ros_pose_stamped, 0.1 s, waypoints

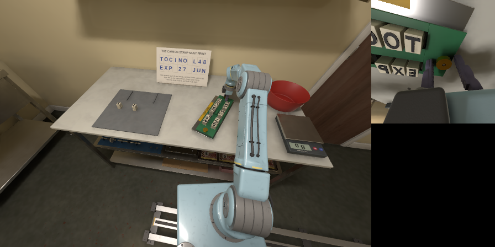R 716 -125 845, 0 0 -100, 99 -14 0, 38. Base. Camera 16 182 1449, 63 -2 -78, -4 -100 0
pose: {position: {x: 0.7162, y: -0.1251, z: 0.8446}, orientation: {x: 0.755, y: 0.655, z: 0.000, w: 0.000}}
gripper: {position: 0.0385}
base: {forward: 0.0000, left: 0.0000, turn_left: 0.000}

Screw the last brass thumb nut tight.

pose: {position: {x: 0.7160, y: -0.1331, z: 0.8446}, orientation: {x: 0.591, y: 0.807, z: 0.001, w: 0.000}}
base: {forward: 0.0001, left: 0.0006, turn_left: 0.000}
